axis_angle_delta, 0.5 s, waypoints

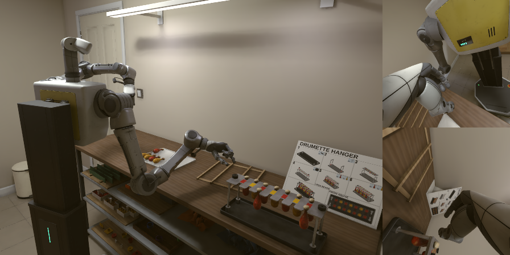R 322 -712 186, -45 -77 -46, 83 -55 11, 16, tips 15 28 134, 17 74 135, 6 47 80, -11 43 71. L 373 -67 388, 0 0 -100, 79 61 0, 35, tips 14 -25 134, 25 -77 136, 7 -76 135, -11 -44 71. Base. Camera -832 -964 691, 89 36 -27, 38 -92 2

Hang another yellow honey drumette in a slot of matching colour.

right position: 9.1 8.2 -6.4; rotation: 0.41 -0.25 0.88 35.0; gripper: 1.6; thumb: 0.0 0.0 0.0; index: 0.0 0.0 0.0; middle: 0.0 0.0 0.0; ring: 0.0 0.0 0.0
left position: 0.0 0.0 0.0; rotation: -0.94 -0.33 0.00 0.1; thumb: 0.0 0.0 0.0; ring: 0.0 0.0 -0.1
base: 0.0 0.0 0.0
